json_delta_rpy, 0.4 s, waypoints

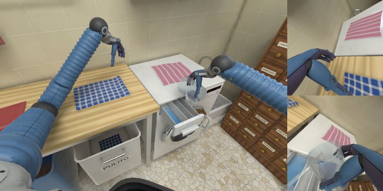R 760 -32 96, -6 11 -99, 91 42 -1, 96, tips 15 -11 142, 23 99 142, 6 100 142, -10 100 137. L 765 452 205, 0 0 -100, -100 0 0, 116, tips 15 27 139, 23 -111 142, 6 -111 142, -11 -111 137. Camera 91 31 580, 71 26 -66, 34 -94 -1

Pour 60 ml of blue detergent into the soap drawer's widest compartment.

{"right": {"position": {"x": 53.9, "y": 15.9, "z": 9.1}, "rotation": {"roll": 13.4, "pitch": 5.6, "yaw": -6.3}, "grip": 0.70, "thumb": {"thumb_x": 1.4, "thumb_y": 34.0, "thumb_z": 1.0}, "index": {"index_x": -1.1, "index_y": -23.0, "index_z": -0.6}, "middle": {"middle_x": 0.4, "middle_y": -13.0, "middle_z": -0.8}, "ring": {"ring_x": 0.8, "ring_y": -5.9, "ring_z": 0.1}}, "left": {"position": {"x": -0.1, "y": 0.0, "z": 0.1}, "rotation": {"roll": 0.1, "pitch": -0.1, "yaw": 0.0}}}
